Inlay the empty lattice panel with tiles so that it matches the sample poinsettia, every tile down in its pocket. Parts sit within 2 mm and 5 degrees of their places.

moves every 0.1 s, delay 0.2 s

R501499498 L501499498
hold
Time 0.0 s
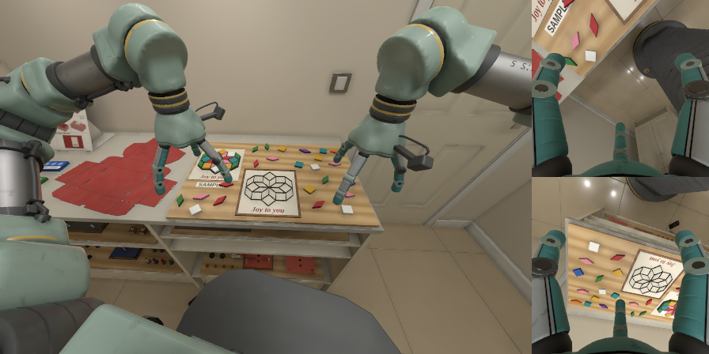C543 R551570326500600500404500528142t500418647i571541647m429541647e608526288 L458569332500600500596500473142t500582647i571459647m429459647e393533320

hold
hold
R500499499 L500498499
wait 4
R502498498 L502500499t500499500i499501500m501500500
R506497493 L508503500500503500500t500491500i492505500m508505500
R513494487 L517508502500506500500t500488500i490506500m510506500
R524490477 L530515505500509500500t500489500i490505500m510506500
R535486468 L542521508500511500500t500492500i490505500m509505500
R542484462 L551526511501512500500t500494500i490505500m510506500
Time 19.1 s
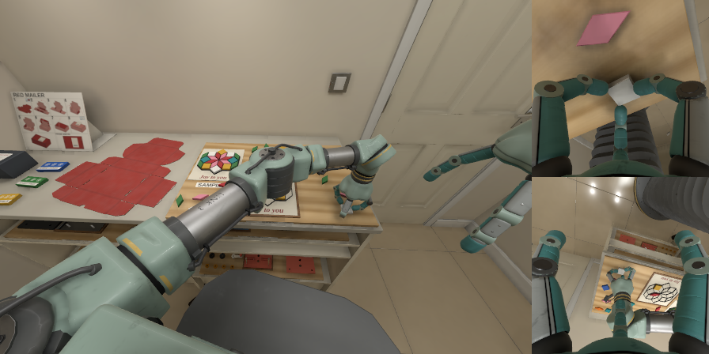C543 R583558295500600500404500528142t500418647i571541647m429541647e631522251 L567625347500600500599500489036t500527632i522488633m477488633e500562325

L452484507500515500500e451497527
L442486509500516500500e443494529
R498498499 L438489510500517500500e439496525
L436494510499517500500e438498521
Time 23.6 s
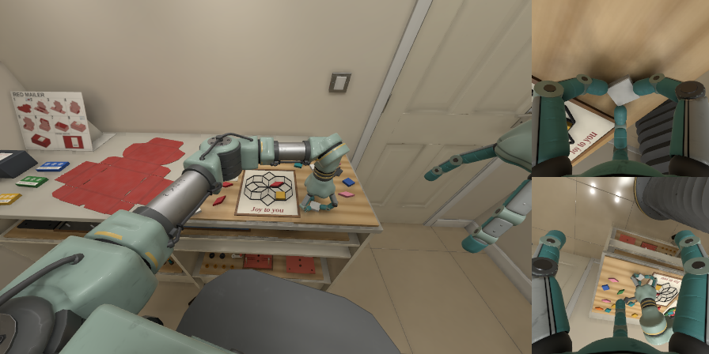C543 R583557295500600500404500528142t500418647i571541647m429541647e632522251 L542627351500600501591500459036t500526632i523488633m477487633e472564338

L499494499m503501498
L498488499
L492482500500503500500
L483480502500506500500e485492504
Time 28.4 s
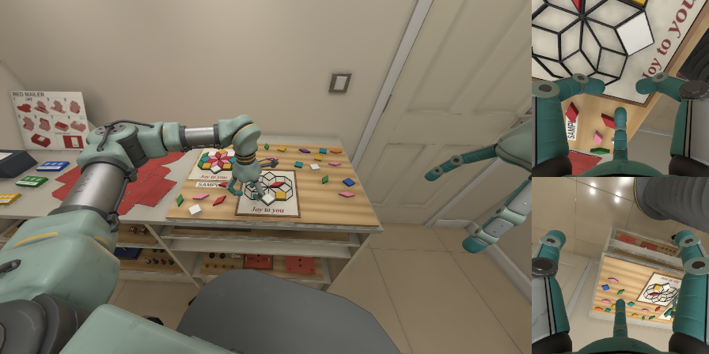C543 R583557295500600500404500528142t500418647i571541647m429541647e632522251 L479619359501600500571500429044t500530633i526485633m474485633e410556334

L451513498500497500500
L463511498500497500500
L474508498
L486504498500498501500
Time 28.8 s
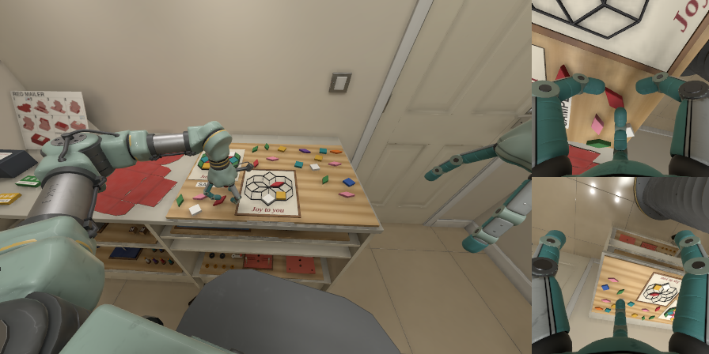C543 R583557295500600500404500528142t500418647i571541647m429541647e632522251 L461623358501600500574499433044t500530633i526485633m474485633e397558326

hold
hold
L500499499500500500500
hold
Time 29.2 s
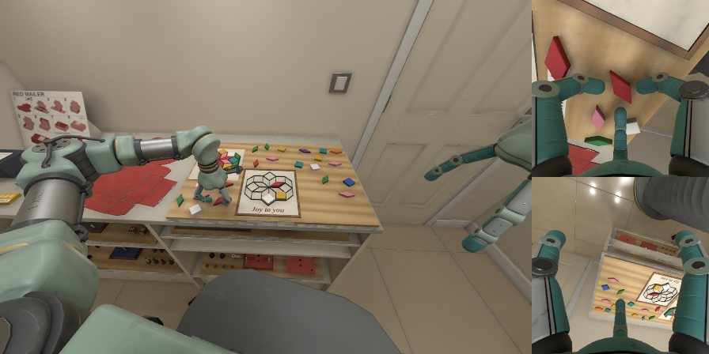C543 R583557295500600500404500528142t500418647i571541647m429541647e632522251 L456625358500600500575500434044t500530633i526485633m474485633e394559325

L500500499t500494500i496502500m504502500
L500502500i496503500m505503500
L501505500500499500500t500495500i496503500
L501505500t500497500i496503500m505503500
Lt500497500i495502500m505503500
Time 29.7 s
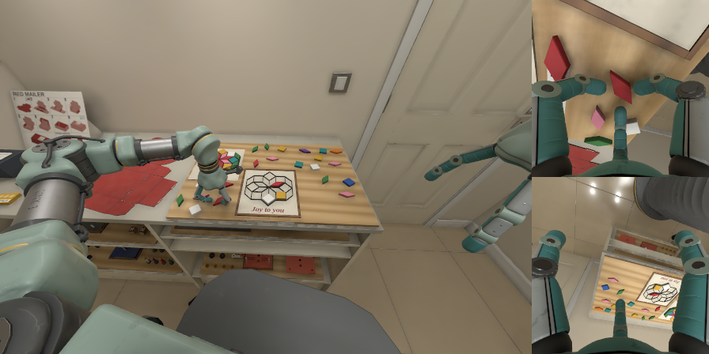C543 R583557295500600500404500528142t500418647i571541647m429541647e632522251 L456626358500600500575500434035t500525633i523487633m477487633e394559325

Li495502500m505503500
Lt500497500i495502500m505503500
Lt500497500i496503500m505503500
Lt500502500i496503500m500500499
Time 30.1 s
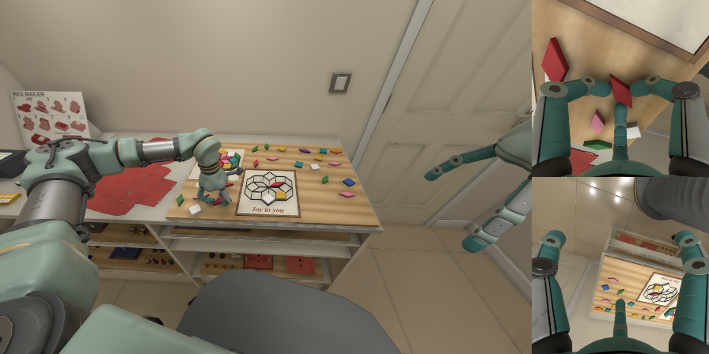C543 R583557295500600500404500528142t500418647i571541647m429541647e632522251 L456627358500600500576500435025t500522633i517490633m483490633e395560325

Lt500499499i497502498m503502497
Lm504502497
Lt500496498m504502498
Lt500497499i498502498
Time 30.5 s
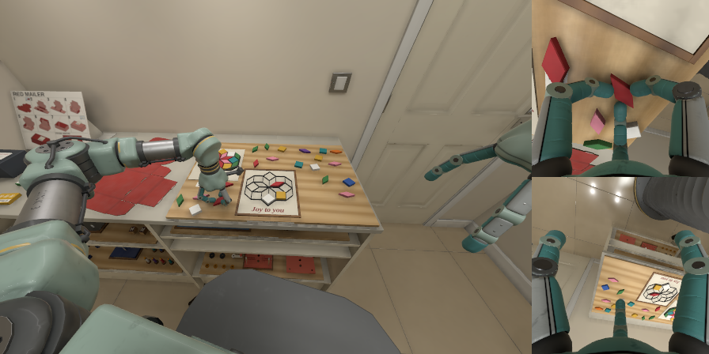C543 R583557295500600500404500528142t500418647i571541647m429541647e632522251 L456627358500600500576500435023t500522633i515491633m484491632e395560325

Lm502503499
L500498499
L500493499
L501488499501499500500
L505482500501494500500
